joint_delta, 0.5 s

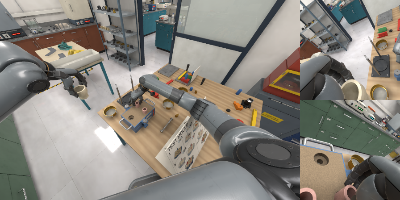R joints 48 29 -44 72 82 -68 -54, 617 -44 979, 0 1 -100, 5 100 1, 26, tips 17 25 124, 25 67 124, 6 69 125, -14 43 56. L joints 35 71 -20 130 64 -81 41, 543 214 1249, 1 0 -100, -97 26 -1, 50, tips 16 -12 123, 26 -78 125, 6 -79 125, -14 -43 56. Torso joints 815. Base. Head -14 49. Camera 126 -19 1567, 64 -16 -75, -25 -97 0

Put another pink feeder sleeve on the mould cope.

R496495498490498506491497t500501500i500500500m500500500r500499501 L500500500500500500500485t501487499i501506499m499508498r500500500 B500500500 E501500
